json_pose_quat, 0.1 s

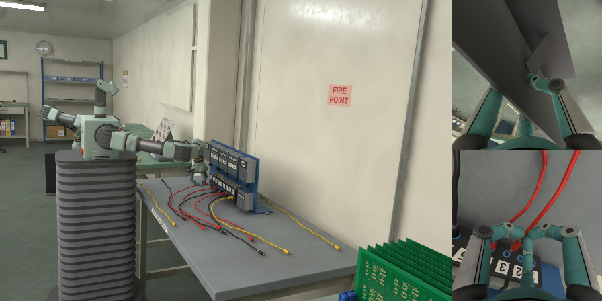R 562 -147 53, 13 0 -99, -1 100 -1, 5, tips 0 -12 132, 10 7 131, -6 6 131. L -64 678 51, -2 25 -97, 3 -97 -25, 0, tips 0 7 146, 5 -6 146, -4 -6 145. Base. Camera -179 -2113 650, 40 90 -18, 91 -40 6
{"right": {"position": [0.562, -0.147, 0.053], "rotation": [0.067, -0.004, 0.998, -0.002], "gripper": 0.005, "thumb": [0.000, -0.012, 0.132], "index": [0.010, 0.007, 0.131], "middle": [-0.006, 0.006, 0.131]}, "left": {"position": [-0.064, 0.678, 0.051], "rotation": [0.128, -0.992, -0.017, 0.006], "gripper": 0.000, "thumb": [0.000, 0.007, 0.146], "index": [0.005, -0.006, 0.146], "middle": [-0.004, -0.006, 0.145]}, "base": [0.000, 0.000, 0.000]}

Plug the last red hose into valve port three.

{"right": {"position": [0.578, -0.147, 0.042], "rotation": [0.070, -0.005, 0.998, -0.002], "gripper": 0.000, "thumb": [0.000, -0.008, 0.130], "index": [0.008, 0.004, 0.130], "middle": [-0.004, 0.002, 0.129]}, "left": {"position": [-0.064, 0.677, 0.055], "rotation": [0.129, -0.991, -0.017, 0.006], "gripper": 0.057, "thumb": [0.000, -0.031, 0.114], "index": [-0.035, 0.021, 0.097], "middle": [0.034, 0.020, 0.099]}}
